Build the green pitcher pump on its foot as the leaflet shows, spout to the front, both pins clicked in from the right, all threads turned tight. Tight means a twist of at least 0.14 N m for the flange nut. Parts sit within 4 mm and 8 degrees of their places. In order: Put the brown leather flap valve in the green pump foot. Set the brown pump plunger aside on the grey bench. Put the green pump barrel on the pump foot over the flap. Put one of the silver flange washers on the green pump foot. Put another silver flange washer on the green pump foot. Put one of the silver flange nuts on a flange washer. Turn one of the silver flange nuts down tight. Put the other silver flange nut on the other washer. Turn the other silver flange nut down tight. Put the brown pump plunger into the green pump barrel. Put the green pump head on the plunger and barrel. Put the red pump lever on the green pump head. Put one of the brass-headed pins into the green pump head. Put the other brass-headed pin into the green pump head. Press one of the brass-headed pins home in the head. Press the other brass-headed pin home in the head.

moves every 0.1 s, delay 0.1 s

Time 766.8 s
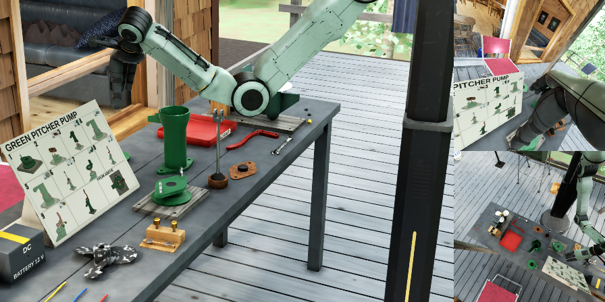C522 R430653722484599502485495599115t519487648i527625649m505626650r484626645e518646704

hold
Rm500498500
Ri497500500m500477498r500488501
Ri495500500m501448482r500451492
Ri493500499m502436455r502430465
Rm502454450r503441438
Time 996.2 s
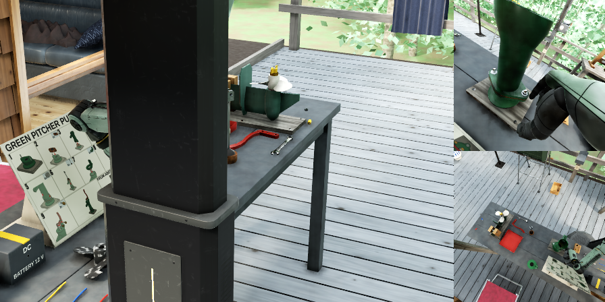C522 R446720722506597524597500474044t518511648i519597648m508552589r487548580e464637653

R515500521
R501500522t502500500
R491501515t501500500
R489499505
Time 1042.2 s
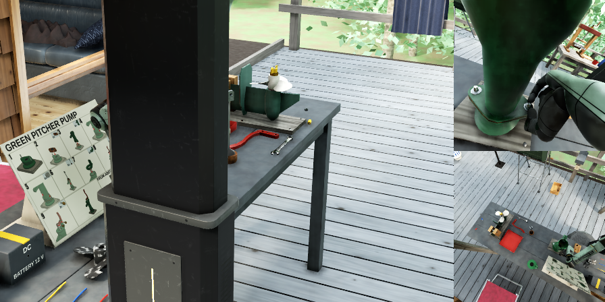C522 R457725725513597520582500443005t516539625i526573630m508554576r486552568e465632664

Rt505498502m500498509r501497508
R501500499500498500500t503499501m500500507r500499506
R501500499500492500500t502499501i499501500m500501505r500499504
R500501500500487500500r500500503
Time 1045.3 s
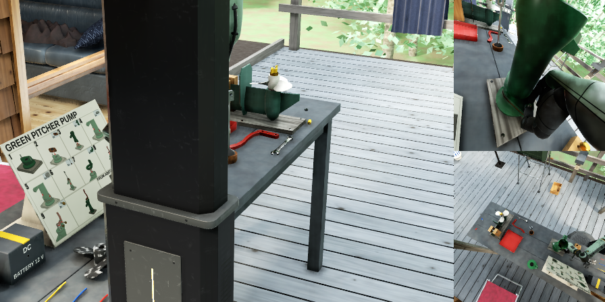C522 R457724725492597523594499534002t523540629i524570631m508552589r487549579e486649632

Rt500503500i500498500
Rt500504500i500500499
Rt500500499i501498499
Rt500503498i501495498m500500499r500500499
Ri501494498m500500498r500500498
Rm500500497r500500497
Rt501504498i501494497m500500497r500500497
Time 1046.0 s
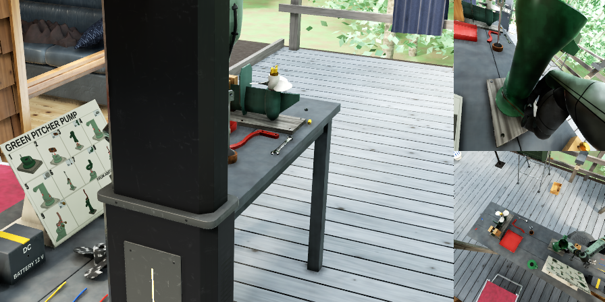C522 R458724725492597523594499534001t522541629i525569631m508553588r487549578e486649632

Rt501505498m500500497
Rt501506497i501493496r500501498
R500502500
R500505500
R499508500500504500500t501508497i502492496m500500498r500500499
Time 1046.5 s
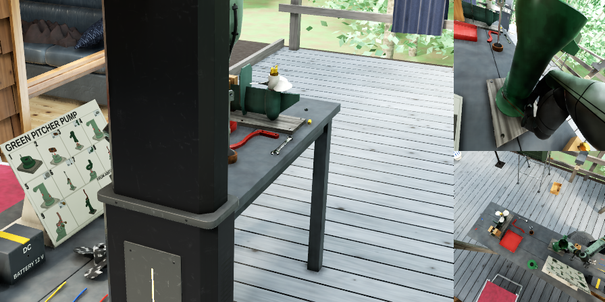C522 R458724725492597523594499534001t522541628i524569631m508553584r487549575e486649632

R499510499500511500500
R499511499499516500500t501509497i502490496m500500498r500500498
R499512500498518500500
R499512500499518500500t501510497i501489495m500500499
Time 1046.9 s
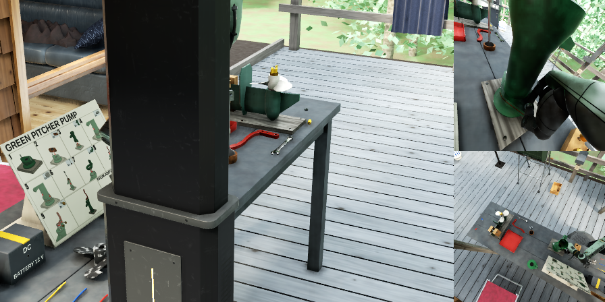C522 R457725725495597525598500520001t522541627i525569630m508553582r487550574e482647636

R499513499499518500500
R499514499498518500500t503511497i501488495m500500499r500500499
R499514498498518500500
R499514498498518500500t504511497i502487495m500500499
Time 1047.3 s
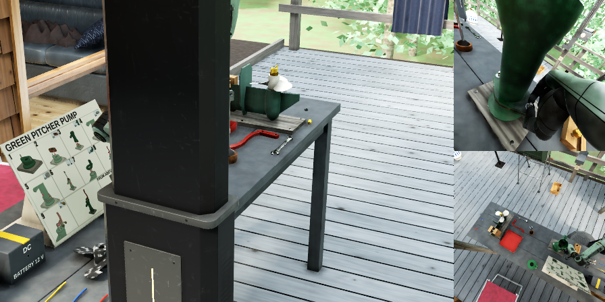C522 R457725725502597526600500492000t519542626i525569629m508553581r487550572e475643645

R499514498498518500500
R499514498498518500500t505512497i502486495m500500498r500501499
R498513498499518500500
R498513497499518500500t507513496i503485494r500501499
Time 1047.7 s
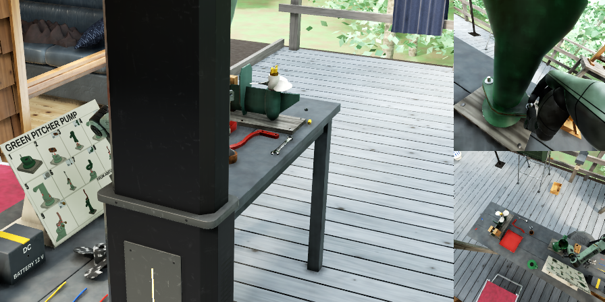C522 R457725725508597524594500466000t517542625i524569629m508553580r487550571e469638655

R498514497499519500500
R498514497499515500500t507514496i502483493m500501499r500500499
hold
R501512499499502501500t505515495i497483493m500501499r500500498
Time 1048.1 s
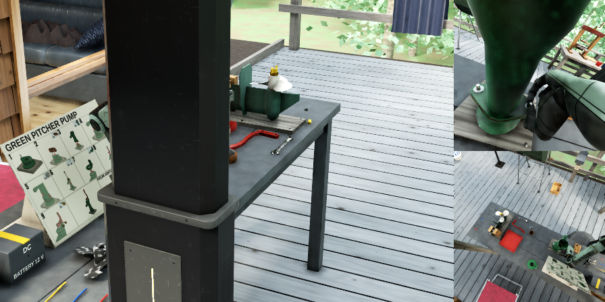C522 R457725725515597521583499444000t519542625i530569629m508553579r487551570e463630666

hold
hold
R500503499t504508498i498491497
R500504497t503500500i503497499r500500501
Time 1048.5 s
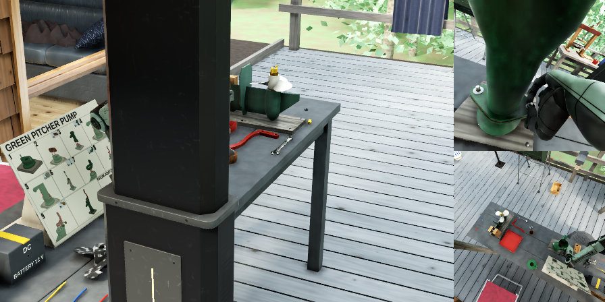C522 R457725725514597520582500443000t517543625i529569629m508554578r487551569e463629667

R500503497t503499499i504500499
R501500498
R502498499t500499500i501502500
Rt500498500i501502500m500500501
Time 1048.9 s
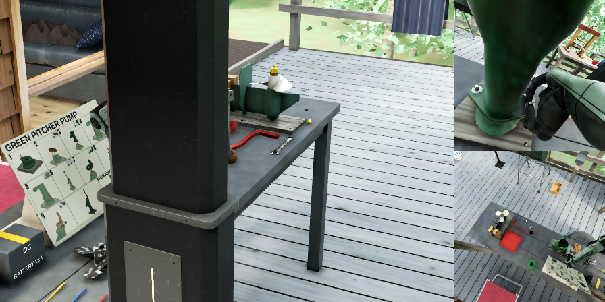C522 R457725725514597519582500443000t520542626i532569629m508554578r487551569e464631665

Rt502494502i498507501m500499506r500498505
Rt502493502
Rt501496502i495505501m500499506r500499506
R500500500500496500500t501500501i495502500m500500505r500500504
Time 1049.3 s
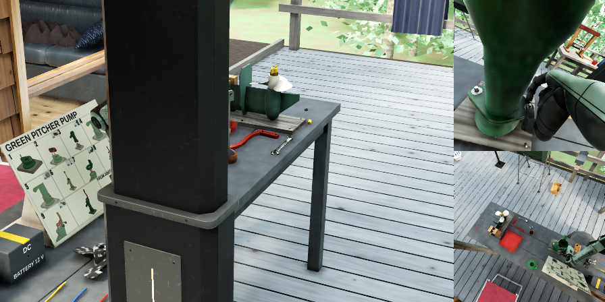C522 R457725725514597519582500442008t521536627i531575630m508553583r487549573e464631665

R500500500500490500500t501501501i495501500m500500504r500500504
R501500499500486500500m500500503
R501500499501484500500i497500500m500500502r500500502
R501500500501483500500
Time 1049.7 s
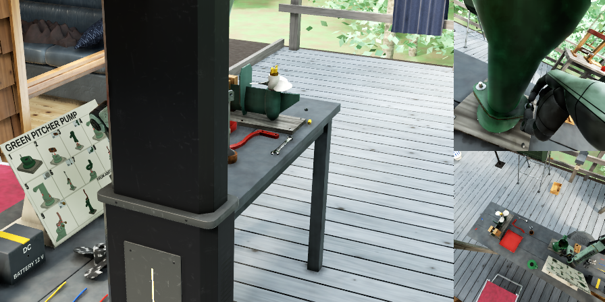C522 R457725725511597521589500454009t522536629i525577630m508553588r487549578e467635660

R501500500501482500500
R501500500501482500500
R501500500500483499500
R501500500500483499500
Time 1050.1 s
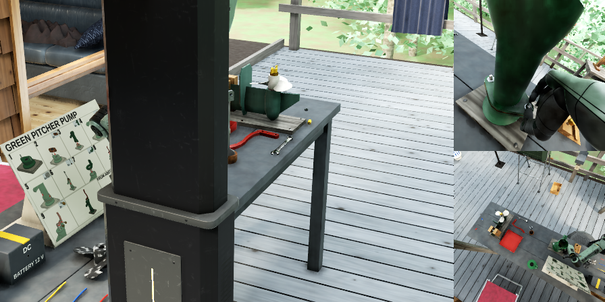C522 R457724725505597524598500479009t522536629i523577630m508553589r487549579e473641649

R501500500501482500500
R501500500501482500500
R501500500501483500500
R501500501500484501500
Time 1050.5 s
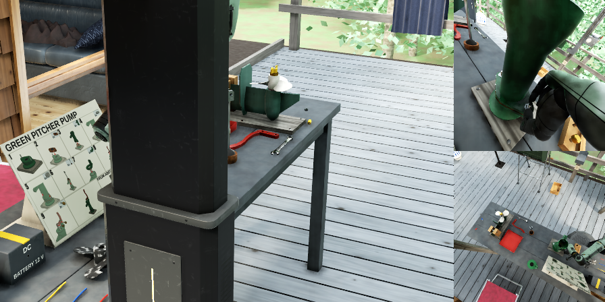C522 R457724725499597524600499507009t522536629i523577630m508553589r487549579e479646640

R501500501500485500500
R501500500501488500500
R500500500501491500500
R500500500501495500500
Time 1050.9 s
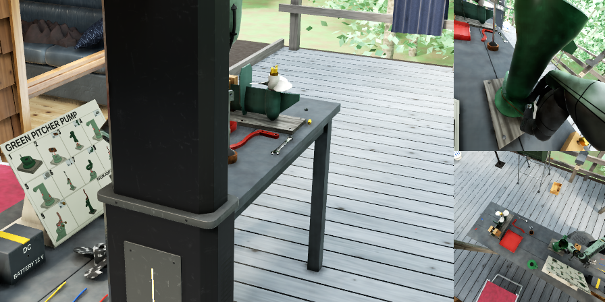C522 R457724725494597523596499529009t522536629i523577630m508553589r487549579e484648633

R501501500500498500500
R500501500
hold
hold
